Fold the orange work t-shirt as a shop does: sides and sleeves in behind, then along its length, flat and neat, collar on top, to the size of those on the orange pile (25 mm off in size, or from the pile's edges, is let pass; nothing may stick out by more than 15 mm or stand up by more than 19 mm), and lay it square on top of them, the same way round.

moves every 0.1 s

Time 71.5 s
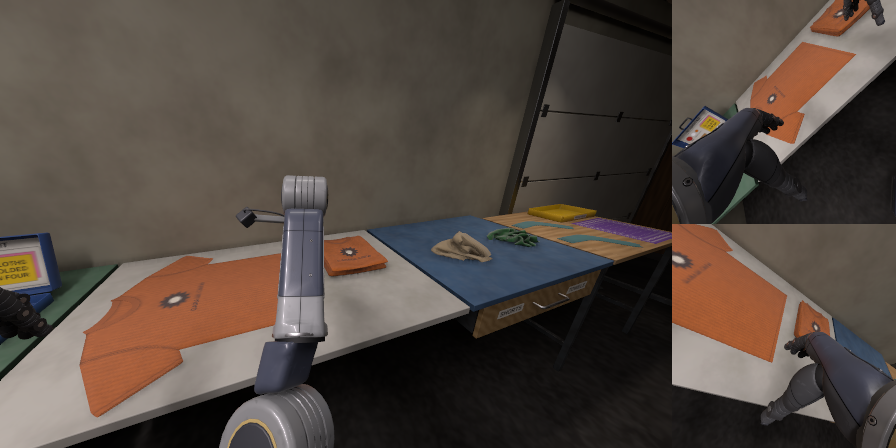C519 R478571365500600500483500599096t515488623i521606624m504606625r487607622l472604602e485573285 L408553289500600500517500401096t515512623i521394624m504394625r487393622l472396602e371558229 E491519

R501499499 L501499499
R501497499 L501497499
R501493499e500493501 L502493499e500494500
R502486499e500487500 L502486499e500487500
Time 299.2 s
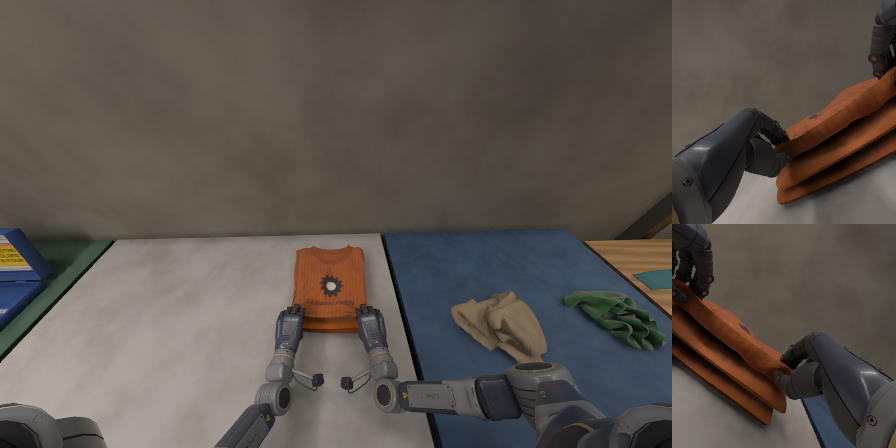C542 R519680336490566574483425564001t521543622i521561626m504558625r488553622l472555609e589618271 L470680336507565575495576435003t514458622i521441625m504440625r487445622l473444609e432632219 E500542

R500501494501500500500 L500502495
R500501495 L500502495
R500501496i499483494 L500501496
R500501497 L500500497501500500500
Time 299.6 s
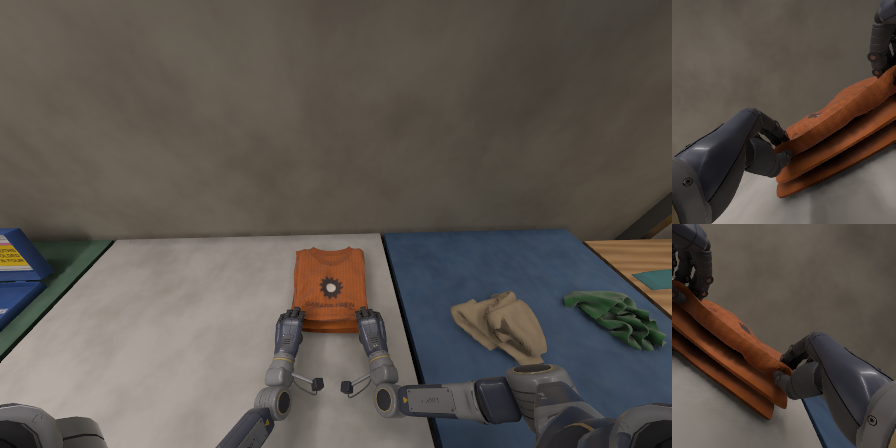C542 R518681334490566575483425564001t521543622i521561626m504558625r488553622l472555609e589619271 L470681334507565576495576435003t514458622i521441625m504440625r487445622l473444609e431631219 E500542

hold
hold
Rm500493497
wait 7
R500499500t497516493i499484494m500494497r500501500 Lt503484494i499513496m500507498r501501500
R500498500t496505498i500491497m500498499r500504500l500504500 L499498500t502495498i500506498m500503499r501497500l499496501
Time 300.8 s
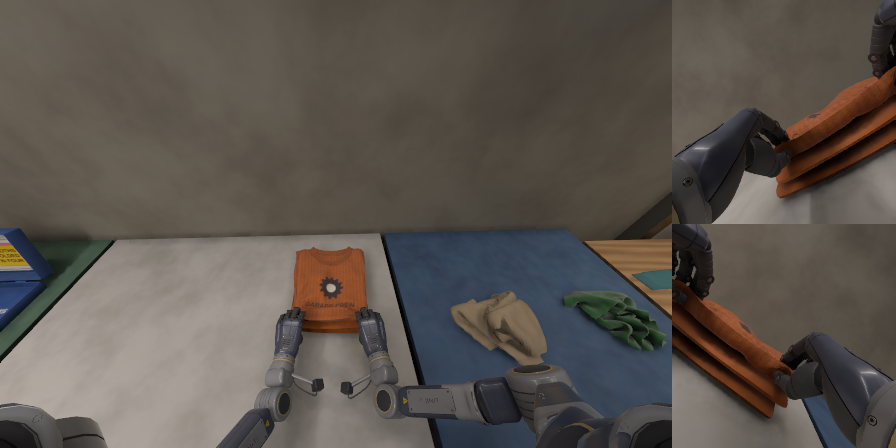C542 R518681334490566575483425564001t520543622i520561626m504558625r488553622l472555609e589619271 L470681334507564576495577436003t514459622i521441625m504440625r487444622l473444609e431631219 E500542

R500497501t495491502i500500499m500505500r500510500l501508500 L499497500t501508502i500498500m500497500r500492499l500492500
R501497501t495489502i501501499m501504500l500507500 L500497500t501510502i500497500r500494499
R501497501t495484502i500507499m501509500r500509499l500510500 L500497501t500515502i500491500m500492500r500490499l500490500
R500497500t497490501i500504500m500503500r500504500l500505500 L500497501t500509501i500495500m500497500r500497500l500495500
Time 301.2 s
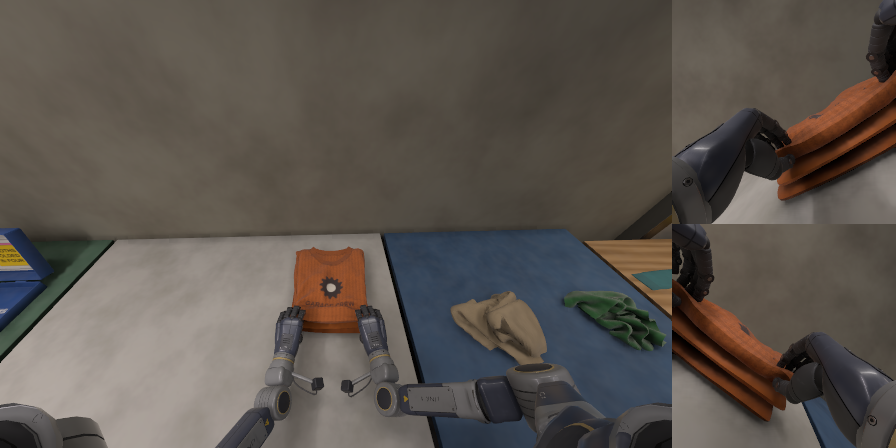C542 R519680335490566575483425564016t516531624i521563625m504563625r488563622l472563609e589618271 L470680335507564576495577436017t515469624i521437626m504436625r487436621l473435609e431631219 E500542

R500497500t499491500i500508500m500507500r500508500l500509500 L500497501t500508500i500493500m500493500r500493500l500492500
R500497501t500498500i500503500m500503500r500504500l500504500 L500497500t500502500i500498500m500498500r500497500l500497500
R499497501t501495500i500506500m500507500r500507500l500508500 L500497500t500505500i500494500m500493500r500493500l500493500
R499497500t501498500i500503500m500503500r500503500l500504500 L500497500t500502500i500497500m500497500r500497500l500497500
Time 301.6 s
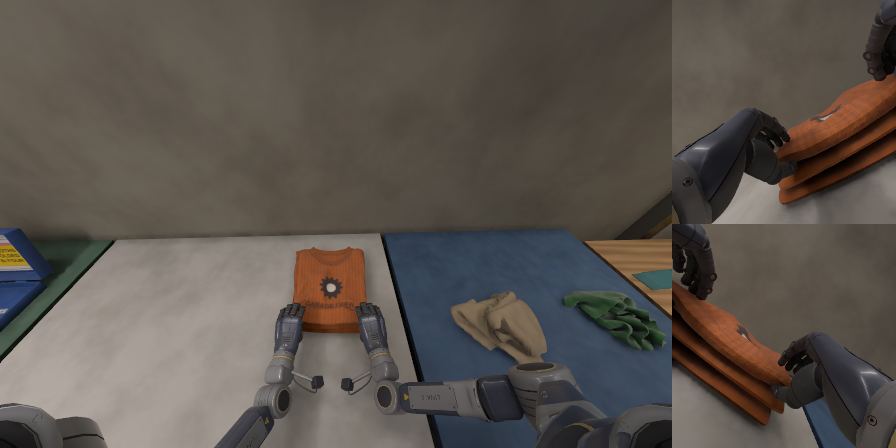C542 R519679336490566575483425564030t514524625i521569625m504569625r488569622l472571609e590618271 L470679335507564576495577436029t515476624i521431625m504431625r487431621l472429609e431631219 E500542

R500497497t500494500i500506500m500506500r500506500l500507500 L500497498t500506500i500494500m500494500r500494500l500493500
R501497496t500496500 L500497496
R500498497
Ll500499500
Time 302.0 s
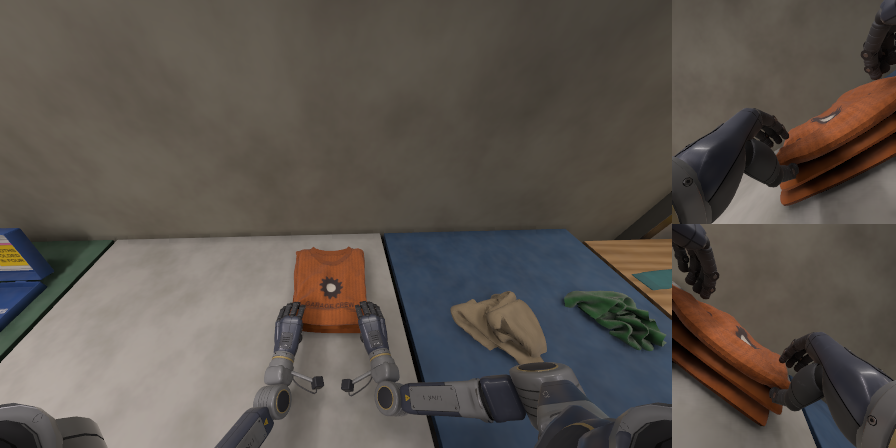C542 R519678335490566575483425564042t515519625i521575625m504575625r488575622l472578609e590618271 L470678335507564576495577436041t515482625i521425626m504425625r487424621l472422609e431631218 E500542

Rr500501500
hold
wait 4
B492499500
B477499500
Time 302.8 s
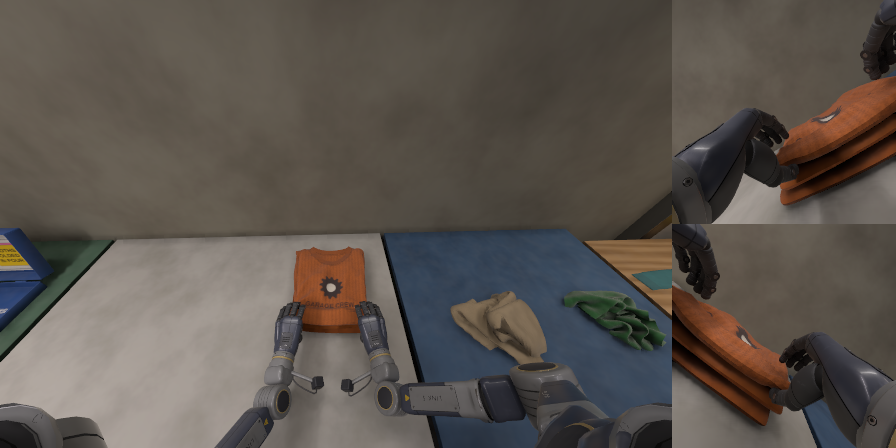C542 R519678334490566575483425564042t515518625i521575625m504576625r488576622l472578609e590618270 L470678334507564576495577436042t515482625i521425626m504425625r487424621l472422609e431631217 E500542

B465500500
B463501500
B473500500
B488500500
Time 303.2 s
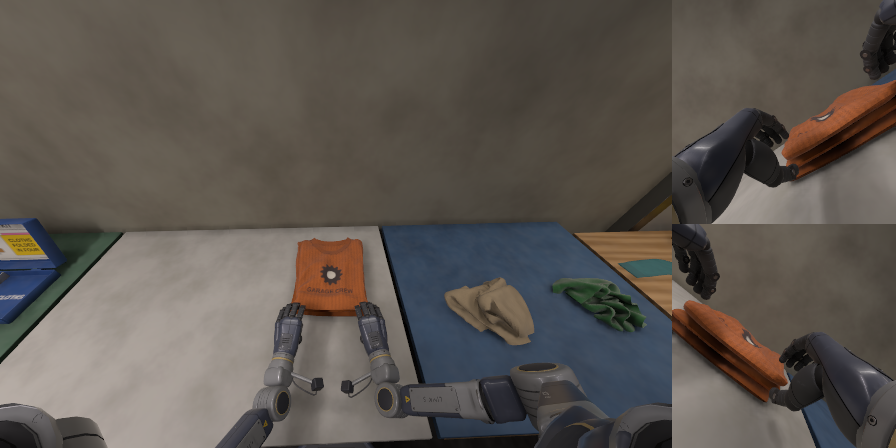C541 R519677336490565575483424563042t515518625i521575625m504576625r488576622l472578609e591618274 L470677335507563577495577437042t515482625i521425626m504425625r487424621l472422609e431631221 E500542

hold
hold
hold
hold
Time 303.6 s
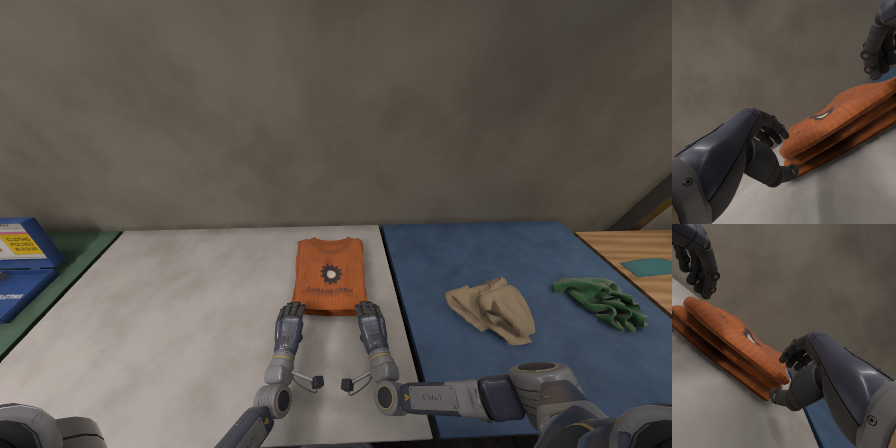C542 R519678334490566574483425564042t515518625i521575625m504576625r488576622l472578609e590618270 L470678334507565576495576436042t515482625i521425626m504425625r487424621l472422609e431631217 E500542

hold
hold
hold
hold
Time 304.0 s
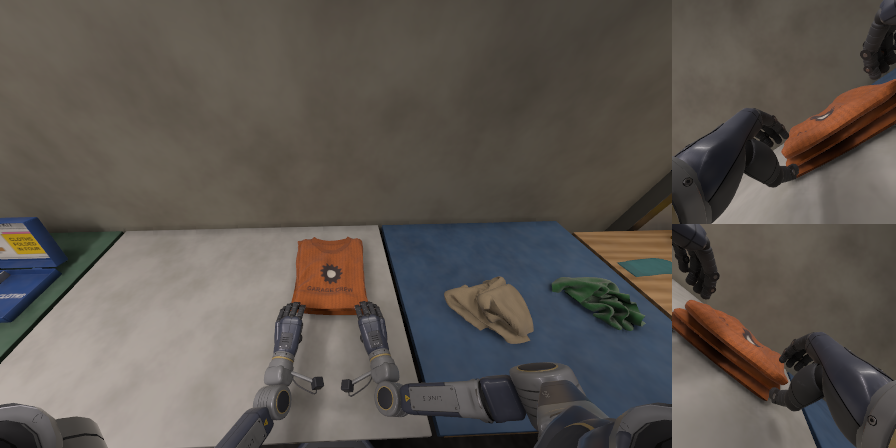C542 R519678335490565575483425563042t515518625i521575625m504576625r488576622l472578609e590618272 L470678335507564576495577436042t515482625i521425626m504425625r487424621l472422609e431631219 E500542

hold
R500496499499500500500 L499496499499500500500
R501492498497500501500 L499492498497499500500
R502490499496501501500 L498490498496499500500
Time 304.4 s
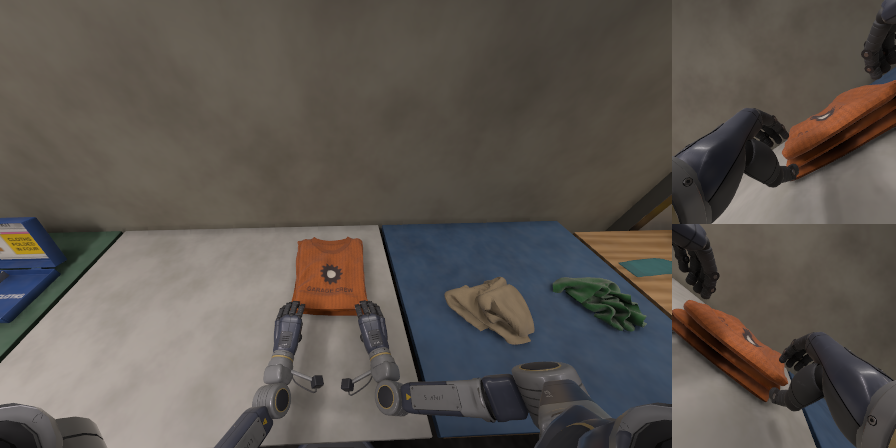C542 R519677335489567573483426565042t515518625i521575625m504576625r488576622l472578609e592617271 L470676334507566575495575434042t515482625i521425626m504425625r487424621l472422609e431631217 E500542

R503489500495501501500 L498490499495499500500
R502488501495501501500 L498489501494499500500
R503487502494501501500 L498487501494499499500
R503486502493500501500 L496487500493499499500
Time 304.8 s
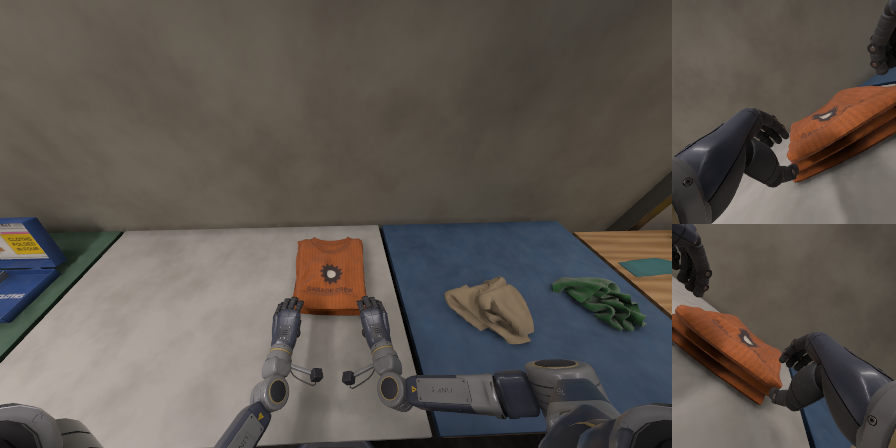C542 R520672335490573568486432572042t515518625i521575625m504576625r488576622l472578609e596613271 L469672335506572569497569428042t515482625i521425626m504425625r487424621l472422609e433630213 E500542

R504485501494500501500 L497486499493500500500
R503487500495501501500 L498487499494500500500
R502490501495501501500 L498489500496499500500
R502492501496500500500 L497490501497499500500e506500499
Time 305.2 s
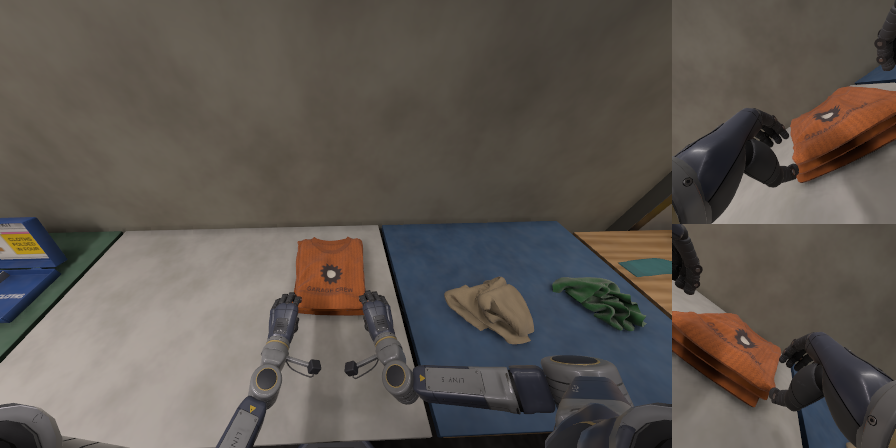C542 R521667336489578561487438577042t515518625i521575625m504576625r488576622l472578609e600609272 L468667335506578563498563422042t515482625i521425626m504425625r487424621l472422609e443629209 E500542

R503492501496500500500 L497491501496499500500e484501505
R503490502495501501500 L496491501494500500500e477502508
R503488502494501501500 L495490500493499500500e479502510
R505486502493501501500 L495488500492499500500
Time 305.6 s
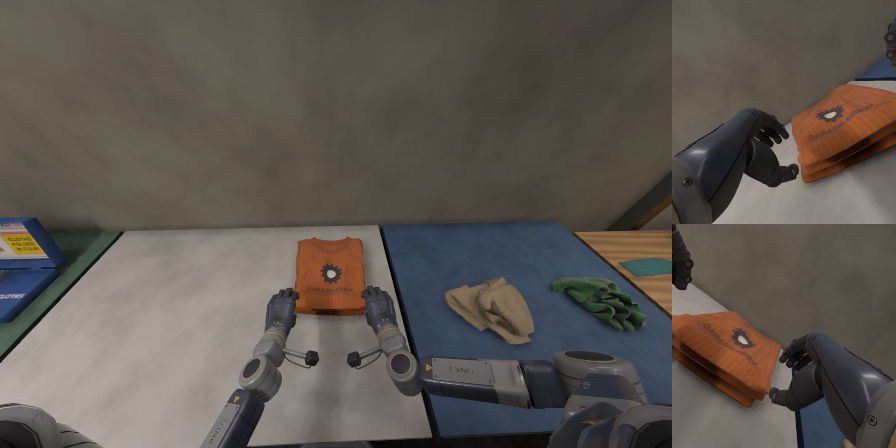C542 R523663337489582556488443581042t515518625i521575625m504576625r488576622l472578609e603606272 L466663335506582557498558418042t515482625i521425626m504425625r487424621l472422609e436630211 E500542

R506485503493501500500 L495486501492499500500
R507485504493502499500 L495485502492500500500
R506485504493502499500 L494486502493500501500
R507485505493502499500 L493486503493500501500
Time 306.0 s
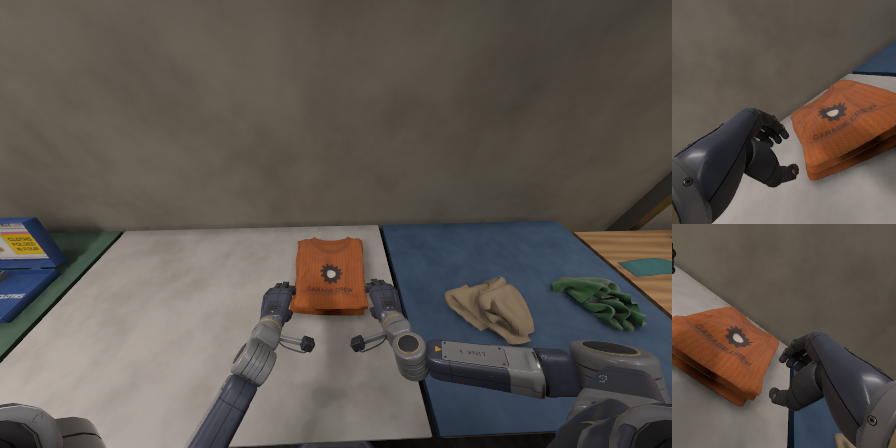C542 R526657338490588546490454588042t515518625i521575625m504576625r488576622l472578609e606600274 L464657336505588547499547412042t515482625i521425626m504425625r487424621l472422609e431631216 E500542

R507486506493502499500 L491485504493499501500
R508486506493501498500 L491486504493499501500
R509486506493501498500e505479511 L491487505493499501500
R509487507494502499500e504479511 L490487506493500501500
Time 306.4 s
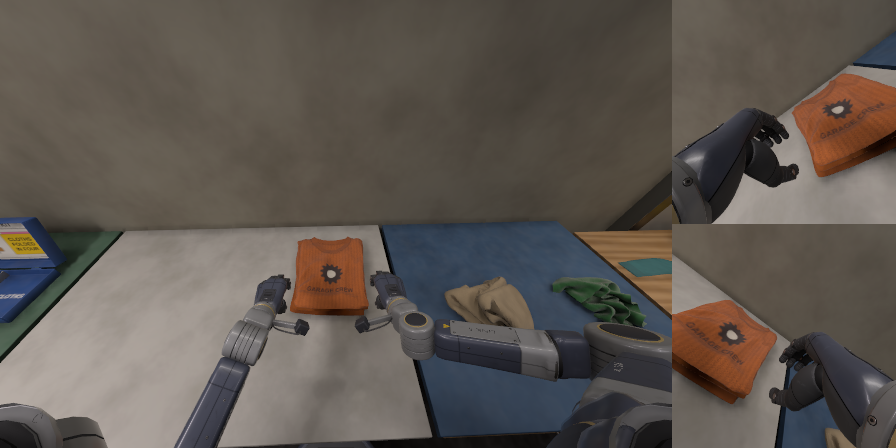C542 R530651341493593536491464593042t515518625i521575625m504576625r488576622l472578609e609592278 L460651338503593537500537407042t515482625i521425626m504425625r487424621l472422609e435633222 E500542

R508488507494502499500 L490488506493500501500
R508488507494502498500 L490488506494499500500
R509489507494502498500 L490489506494499500500
R509490507494501499500 L489490507494499501500
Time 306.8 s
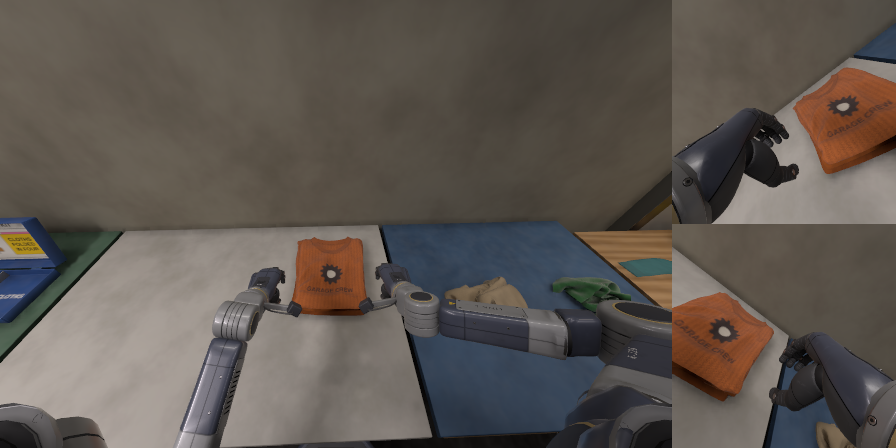C542 R533646344496596527493473596042t515518625i521575625m504576625r488576622l472578609e610584282 L456646340502596527500527404042t515482625i521425626m504425625r487424621l472422609e442635231 E500542

R508491507495501499500 L490491507495500501500
R508492506495501499500 L490492506495500501500
R508493506495501499500 L490493506496499501500
R507493506496501499500 L492494505496499501500
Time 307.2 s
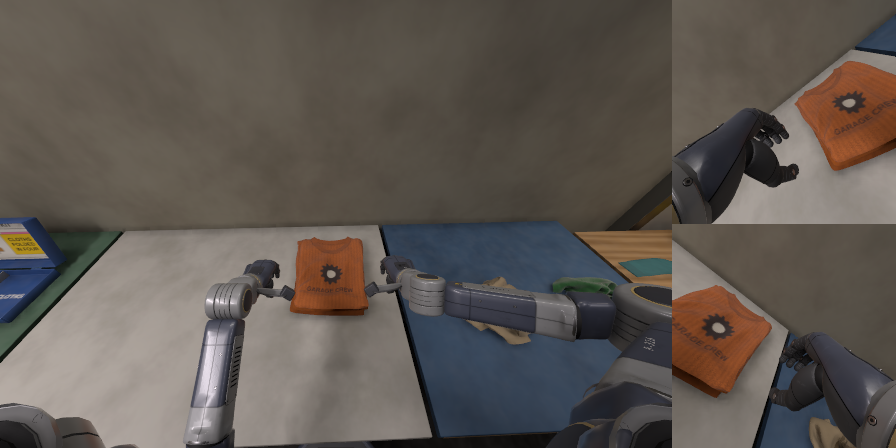C542 R537643347498598519494481598042t515518625i521575625m504576625r488576622l472578609e611576283 L451643343501598520500520402042t515482625i521425626m504425625r487424621l472422609e449636240 E500542

R506495505497501499500 L492494504496500500500
R505495504497501499500 L493495504497500500500
R505495504497501499500e499487505 L494496503497500501500
R503497502e498491504 L495497502
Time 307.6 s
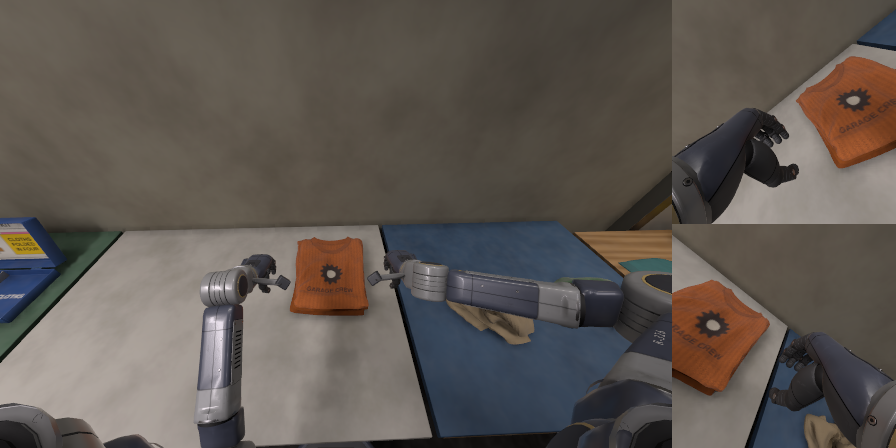C542 R540641349499599514495486599042t515518625i521575625m504576625r488576622l472578609e611571285 L448641345500599514500514401042t515482625i521425626m504425625r487424621l472422609e453636247 E500542

hold
hold
hold
hold
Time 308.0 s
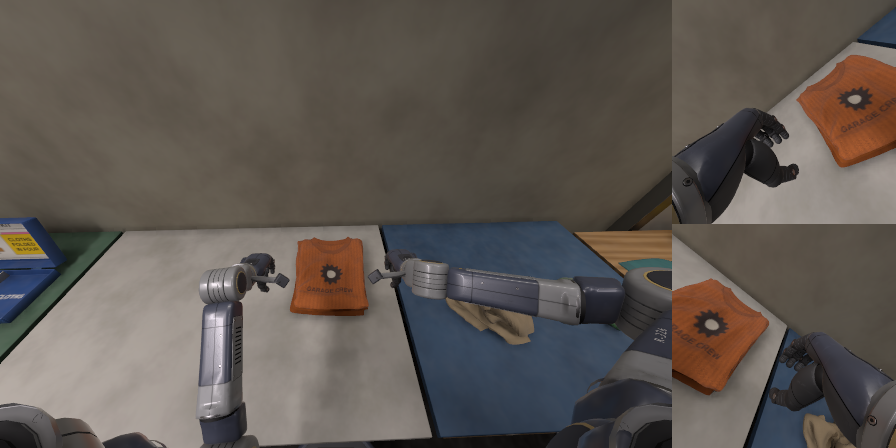C542 R540641349500599514496486599042t515518625i521575625m504576625r488576622l472578609e611570285 L448641346500599514500514401042t515482625i521425626m504425625r487424621l472422609e454635248 E500542

hold
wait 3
Lt505498500i500496500m500499500
Lt530483498i501478498m500487502r500495501
Lt549462485i503458491m500462501r499480501l497492499
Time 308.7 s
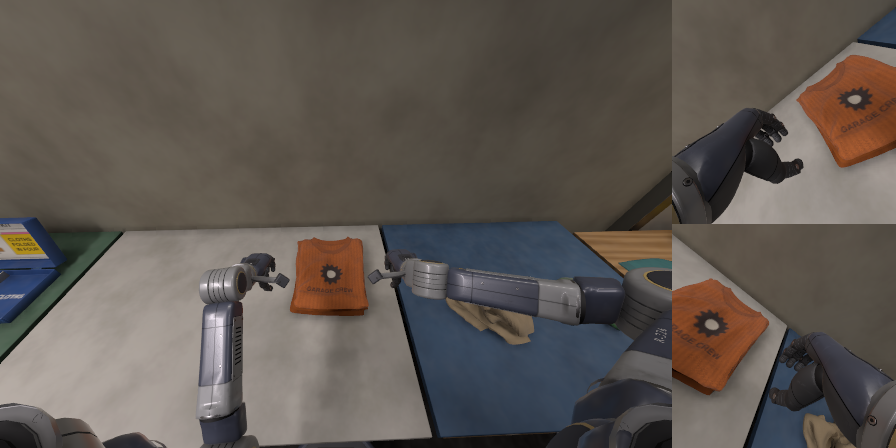C542 R540641349500599514496486599042t515518625i521575625m504576625r488576622l472578609e611571285 L448641346500599514500514401045t534474625i522411625m504417627r487421622l472421609e453635248 E500542

Lt547443468i505445478m500441490r497459495l493477493
Lt519436456i504458477m500445481r496445481l490465484
Lt489446461i502479485m500462477r497459481l491467480
Lt488472478i501491491l496482486
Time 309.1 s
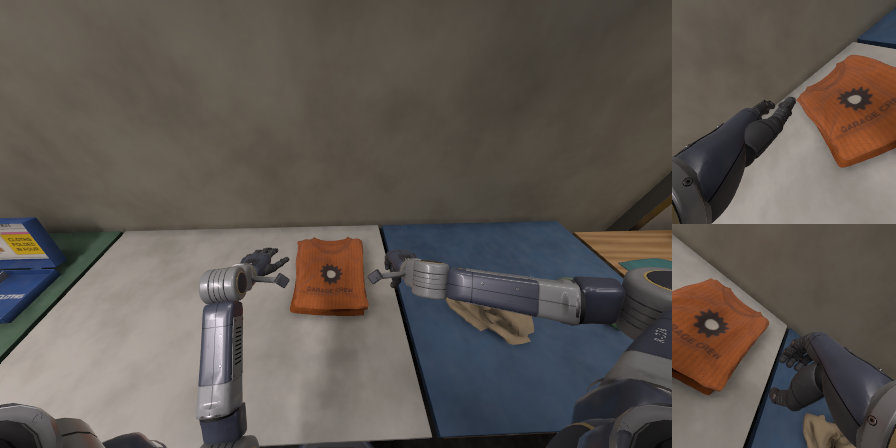C542 R540641349500599514496486599042t515518625i521575625m504576625r488576622l472578609e611571285 L448641346500599514500514401029t564401576i526362602m504352608r483364606l461383592e453635248 E500542

Lt488489493i501494494m500491491r499490491l499493493
Lt495498500r499493494l499496495
Rt505502500i500504500m500501500 Lr499495495
Rt528514498i501520499m500513503r500505501
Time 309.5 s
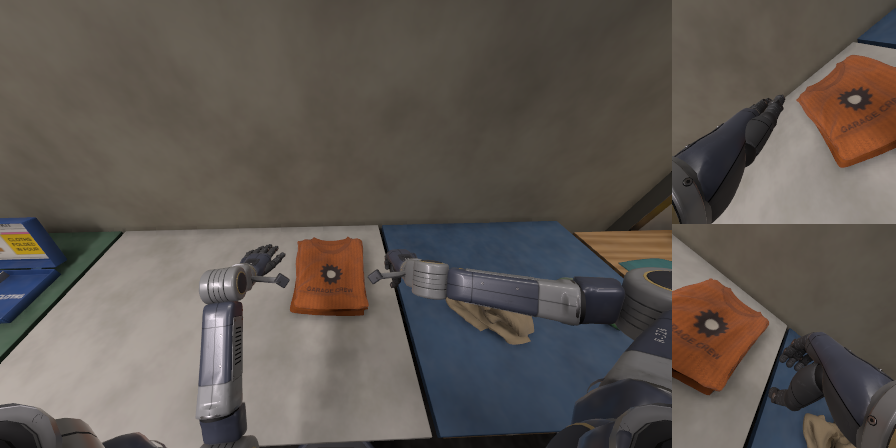C542 R540641349500599514496486599043t518519625i521578625m504577625r488576622l472578609e611571285 L448641346500599514500514401029t556396574i527357597m504347602r482356598l460378586e453635248 E500542

Rt548537486i503541492m500539500r499517501l497509499 Lr500499499
Rt547556469i505555478m500559489r496548491l492525492
Rt521565457i505545475m500559476r496553483l490535483
Rt495553461m500538477r497541481l491534478
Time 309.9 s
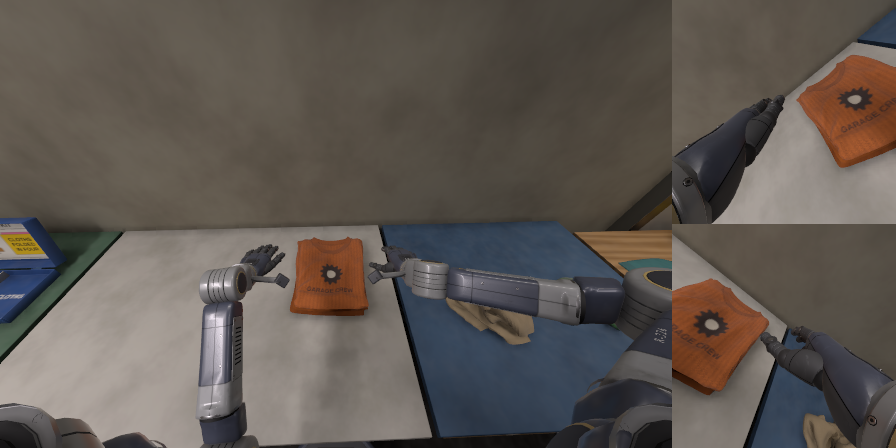C542 R540641349500599514496486599042t573583588i526637604m504643612r484628612l463608598e611571285 L448641346500599514500514401029t556396574i527357597m504347602r482355597l460378585e453635248 E500542

Rt484530478i501510490l496520485
Rt489510494i500504495m500506494r499510491l498509491
Rt493504499r499507493
R498502501t497502500i500501499l499502497 L501501501
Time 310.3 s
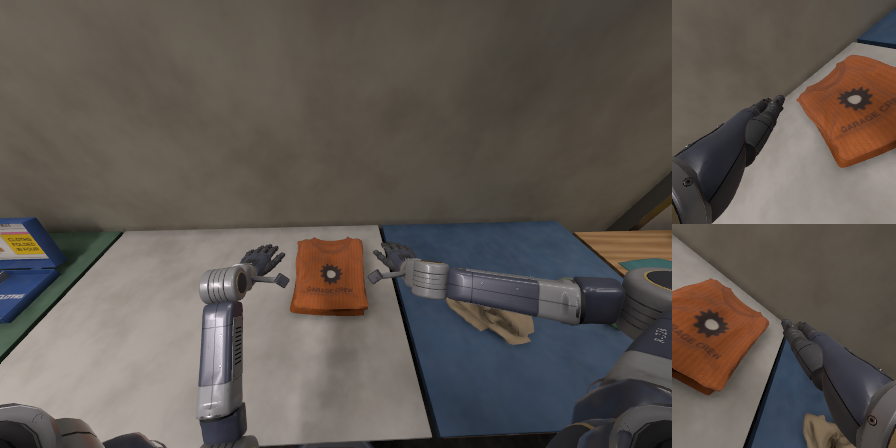C542 R540641349500599514496486599030t558603575i527643597m504653602r483643599l460623585e611571285 L448641346500599514500514401029t556396574i527357597m504347602r482355598l460378585e453635248 E500542

R495505504501500500500l500500499 L504505505501500499500
R493509508503499501500r500501499 L507509509503501499500
R492511510504499501500 L508511511504502500500
R491512511504499500500 L509512511504502500500
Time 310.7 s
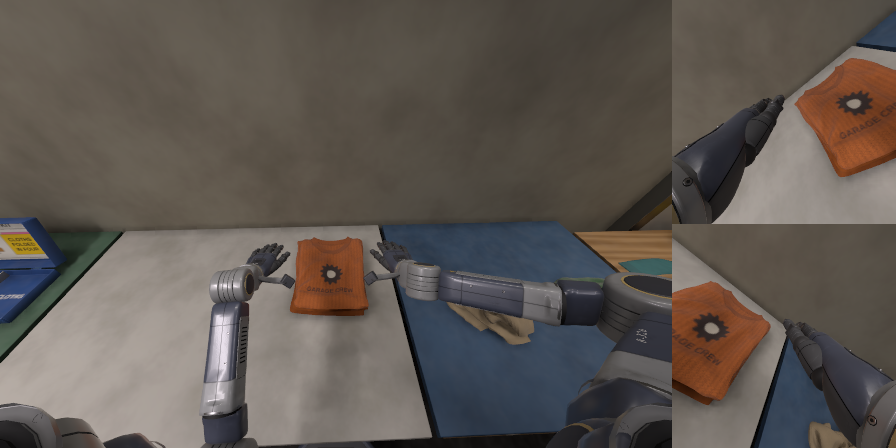C542 R537646354499598518495482598029t556604575i527643597m504653602r482645597l460623585e609575287 L451645350500598518498518402029t556396574i527357597m504347602r482355598l460378585e453636247 E500542

R489513512504498500500 L510514512504502499500
R489514513505498501500 L511515514505502499500
R489516514506498501500e488518506 L512516516506502500500
R488517515506498501500 L513517516506502500500
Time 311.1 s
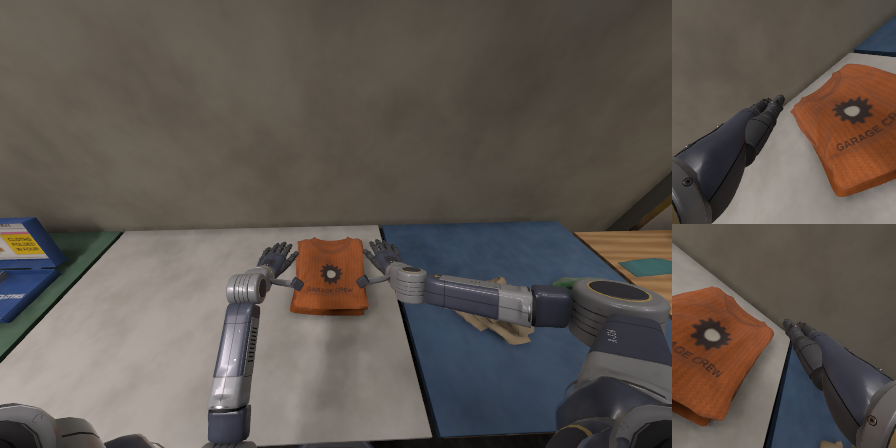C542 R532652360497597525492475596029t556604575i527643597m504653602r482645597l460623585e604582289 L456652357502597525495525403029t556396574i527357597m504347602r482355598l460378585e453636246 E500542

R488518515506498501500 L513518516506503499500
R488519515507498501500 L512519516507503499500
R488519515507498501500 L511520516507503499500
R488519514507497501500 L512520515507503499500
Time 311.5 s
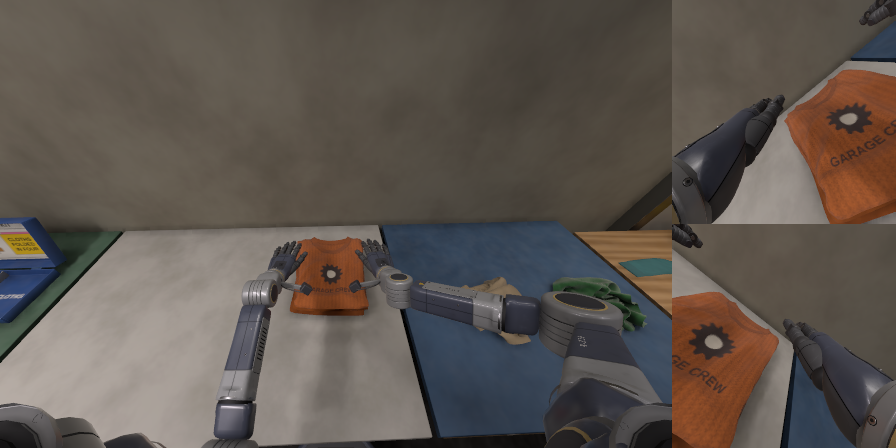C542 R527661368495594534489466593029t556604575i527643597m504653602r482645597l460623585e598593290 L462661365504594534491534406029t556396574i527357597m504347602r482355598l460378585e453636247 E500542

R489520514508497501500e484522499 L511520514508503499500
R489521512508498501500 L511521513508503499500
R490520511507498501500 L509521512507503499500
R492520509507498501500 L508520510507503499500
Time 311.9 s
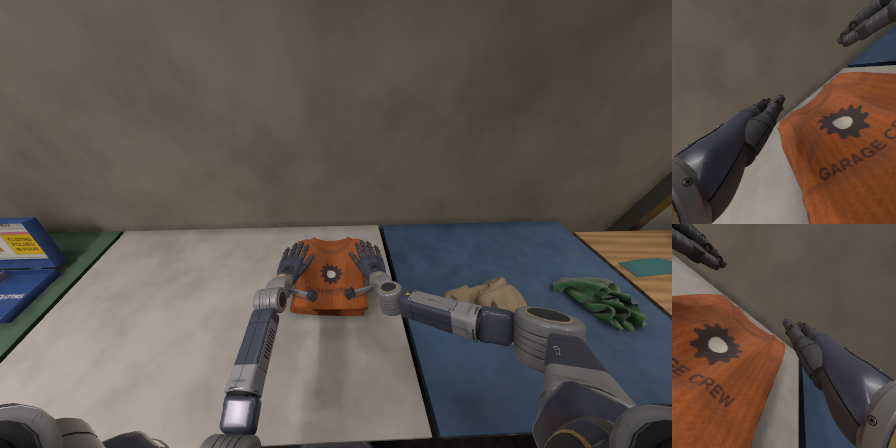C542 R523670374492590543486456589029t556604575i527643597m504653602r482645597l460623585e591603288 L467670372507590543488544411029t556396574i527357597m504347602r482355598l460378585e454635249 E500542

R493520508506498500500 L507519508506503500500
R493519507504498500500 L505519507504502500500
R494518506 L505518507
R495517506e484507504 L505517507
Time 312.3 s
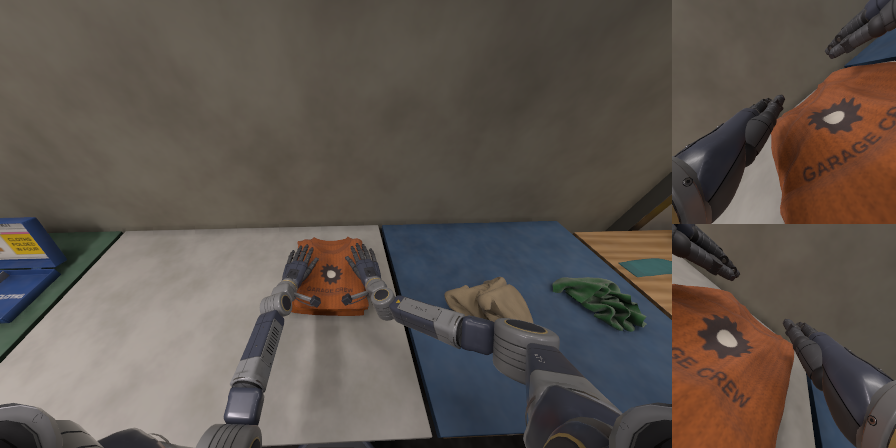C542 R520678377491588547484452586029t556604575i527643597m504653602r482645597l460623585e584610286 L469678375508588547485548413029t556396574i527357597m504347602r482355598l460378585e453635252 E500542

R495516506e484505506 L506516506
R495515505e484506505 L505515505
R496514503e485506503 L504513504
R496512503e486504503 L503512503
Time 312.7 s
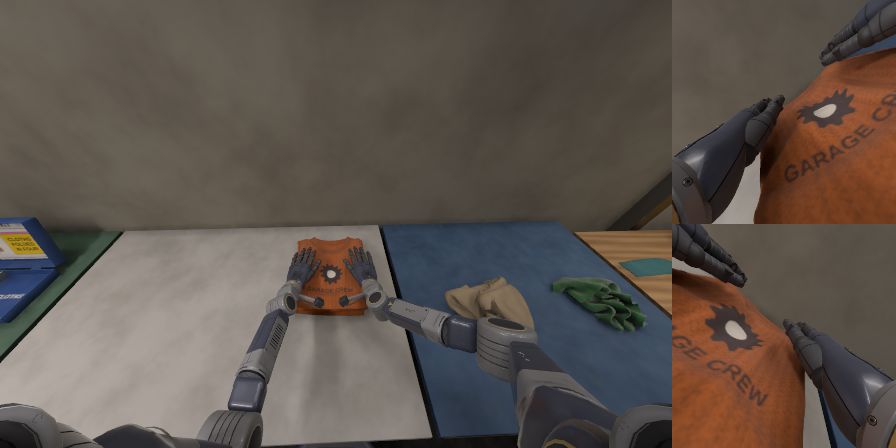C542 R518685379491588547484452586029t556604575i527643597m504653602r482645597l460623585e578613288 L471685378508588547486548413029t556396574i527357597m504347602r482355598l460378585e453634256 E500542

R497511502e487504503 L503512502
R498510501e488503502 L502510502
R498509500e489503502 L501509501
R499508500e491502502 L500508500
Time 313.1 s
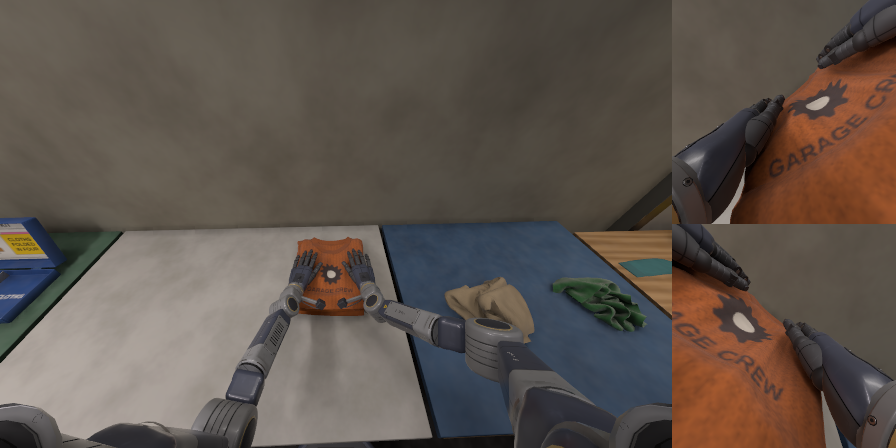C542 R517691380491588547484452586029t556604575i527643597m504653602r482645597l460623585e573614289 L472690379508588547485548413029t556396574i527357597m504347602r482355598l460378585e450633260 E500542

R499506500 L500507499
R500503500 L500504499
R499501499
hold
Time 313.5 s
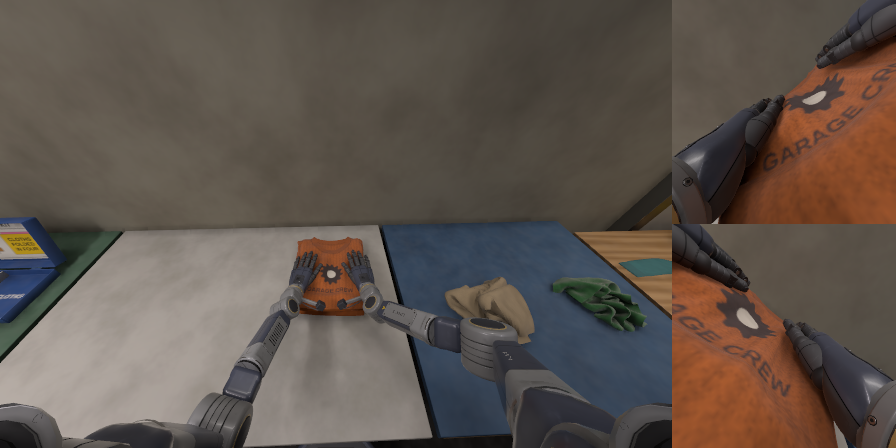C542 R517692381491588547484452586029t556604575i527643597m504653602r482645597l460623585e571615289 L472692379509588547486548414029t556396574i527357597m504347602r482355598l460378585e447633261 E500542

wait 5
R500498499
hold
hold
hold
hold
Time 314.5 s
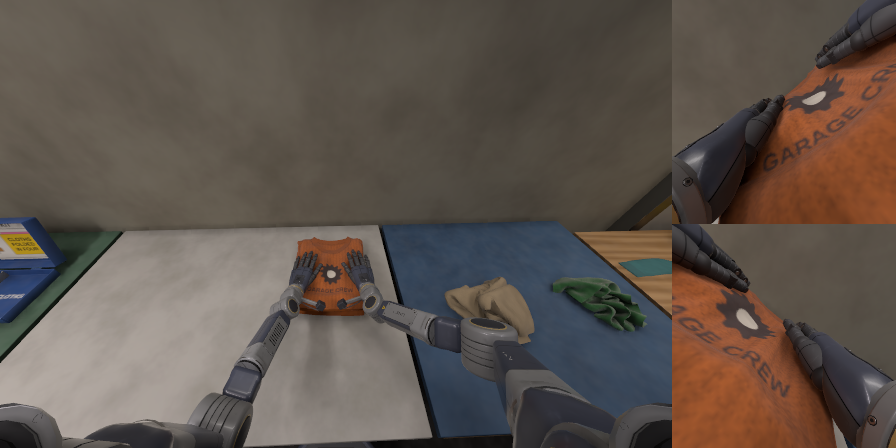C542 R517692381491588547484452586029t556604575i527643597m504653602r482645597l460623585e572615289 L472692379509588547485548414029t556396574i527357597m504347602r482355598l460378585e447633261 E500542

R500501499 L500501499
R500503499 L500503499
R500504499 L500505499
R500503499 L500505499
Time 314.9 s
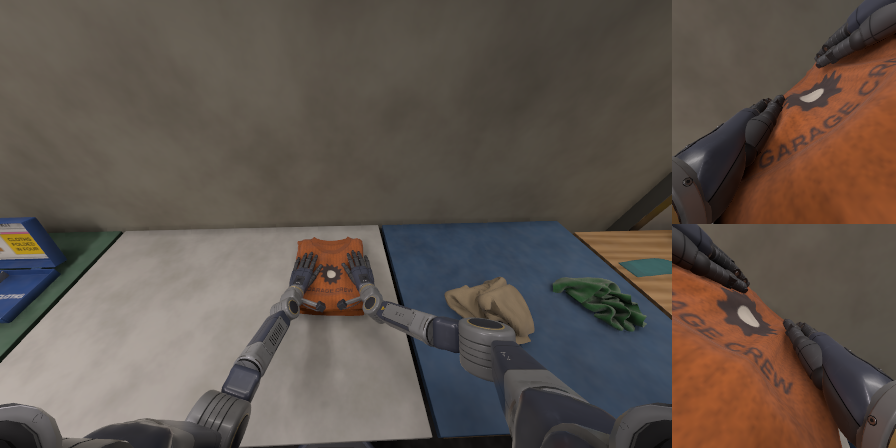C542 R517693381491588547484452586029t556604575i527643597m504653602r482645597l460623585e571615289 L472694379509588547485548414029t556396574i527357597m504347602r482355598l460378585e445633262 E500542

R500503499 L500505499
R500503499 L499506499
R500503499 L500506499
R500503498 L500506499
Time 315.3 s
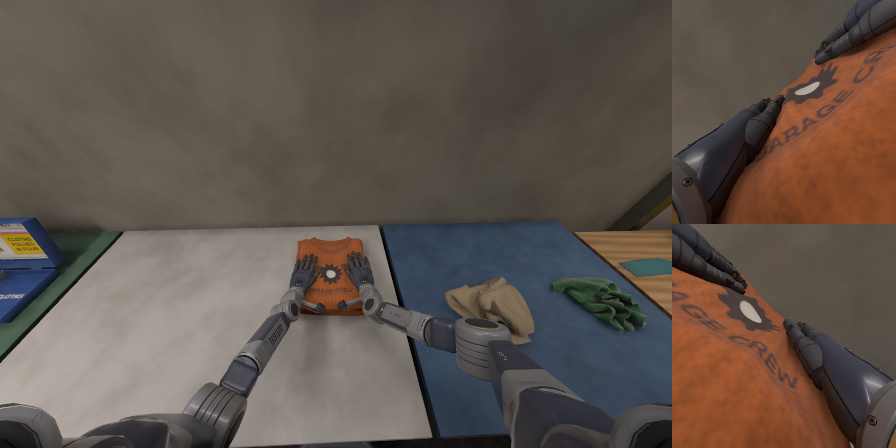C542 R517695381491588547484452586029t556604575i527643597m504653602r482645597l460623585e569615289 L472697379509588547486548414029t556396574i527357597m504347602r482355598l460378585e443632265 E500542

R500503498 L500505499
R500503499 L500504499
R500503500 L500504499
R500503499 L500504498
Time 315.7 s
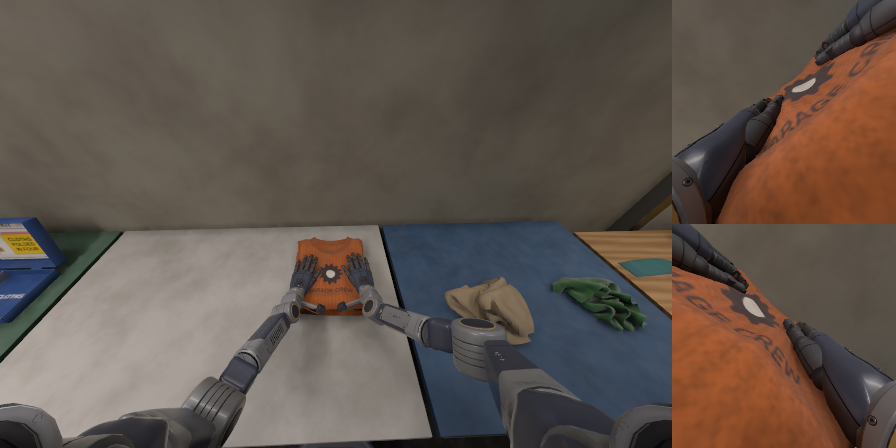C542 R517697381491588547484452586029t556604575i527643597m504653602r482645597l460623585e567616290 L472698380509587548486549414029t555396574i527356597m504346601r482355597l460377585e442631267 E500542

R500503499 L500505498m501501501
L500505498r500500499
R500502500 L500506498
R500503500 L500507498r500501500
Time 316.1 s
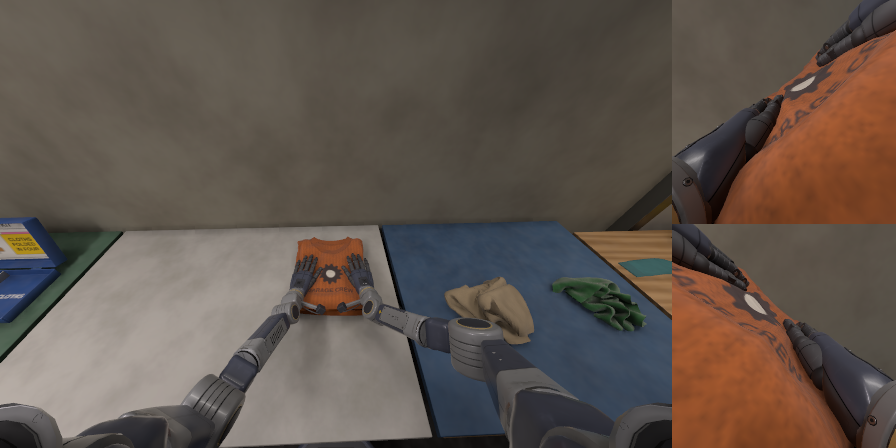C542 R517698381491588547484452586029t556604575i527643597m504653602r482645597l460623585e566616290 L472699380509587548486549414029t555396574i527356596m505346601r482355597l460377585e442631268 E500542

R499503499 Lt501501501
R499503499r500499501 L500507498
R500504500 Li499501501r500501501
Rt500500499 Lt500501502
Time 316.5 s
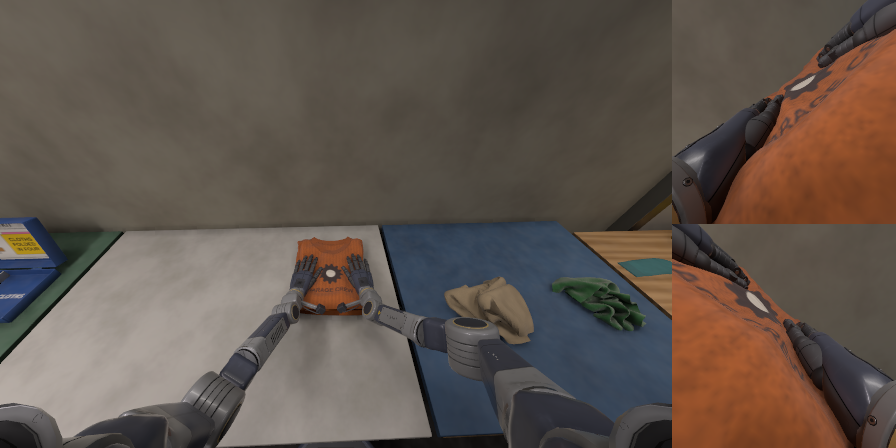C542 R517699382491588548484452586029t556604574i527644597m504653602r482646597l460623585e565616291 L472699381509587548486549414029t556396574i527356596m505346601r482355597l460377585e441631269 E500542

R499503499500500500500 L500508497
R500504499 L500508498499499501500
R499505499r500498502 Li500501501m500501502r500501501
Rt501499501
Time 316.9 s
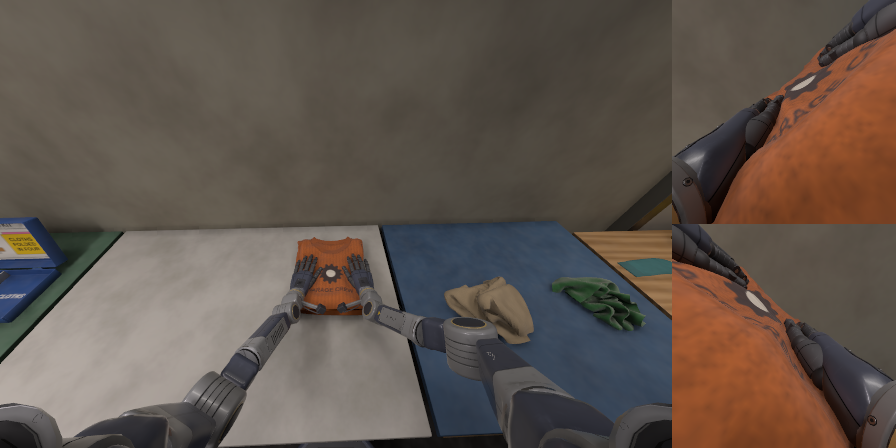C542 R517699382491587548485451586029t554604573i527644597m504654602r482646597l460623585e564616291 L472699381509587548486549414030t556396574i526356596m505346601r482355597l460377585e442631269 E500542

R499505499 Lr500500502
Rt502499501
Rm501500500 Lm500501500
Rr500498503 L500507498
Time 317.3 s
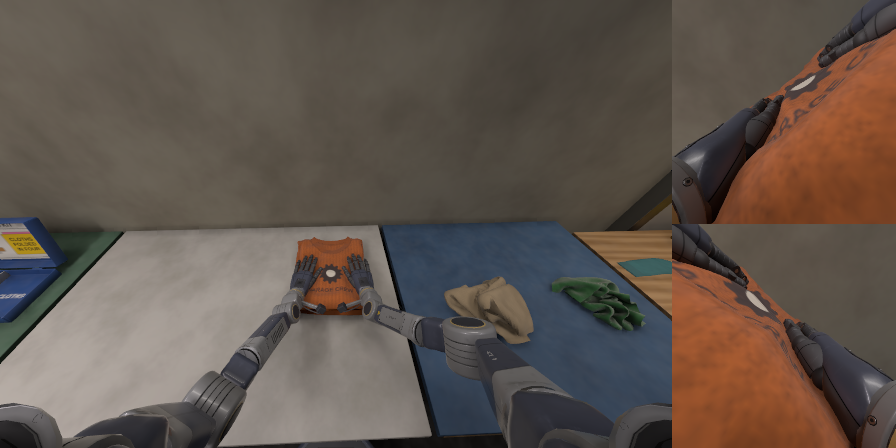C542 R517699382490587548485451586029t555604574i527644597m504654602r482645597l460623585e564616292 L472699381509587548486549414029t555396574i527357597m505347602r482355598l460377585e442631270 E500542

Lt500501501
Lm499501501r500500499
Rt501499501
Lr500501500
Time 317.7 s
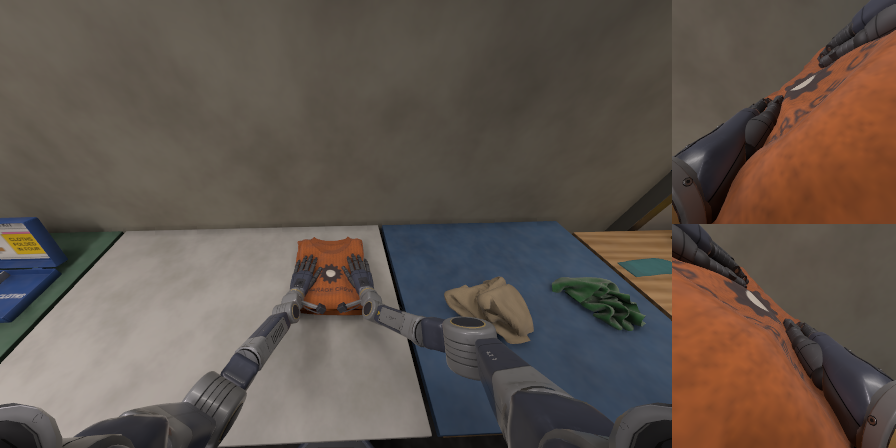C542 R517699382491587548485451586030t556604574i527644597m505654602r482645597l460623585e564616292 L472699381509587548486549414029t555396575i527357597m504347602r482355597l460377585e442631270 E500542

Lt499500500i500500501r500501501
hold
Rr501497503 Lt498500500
Lt497499501m500500501
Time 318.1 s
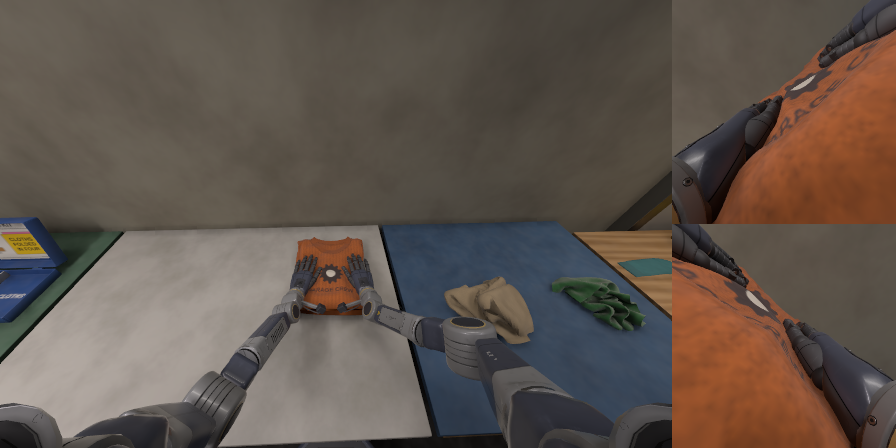C542 R517699382491587548485451586030t556604574i527644597m505654602r482645597l460623585e564616291 L472699381509587548486549414029t553396574i527356597m504347602r482355597l460377585e442631270 E500542

Rt500500501 Lt496499501
Lt499500501i500500499
Rr500498502
Rt501499500 L500508498m499500500
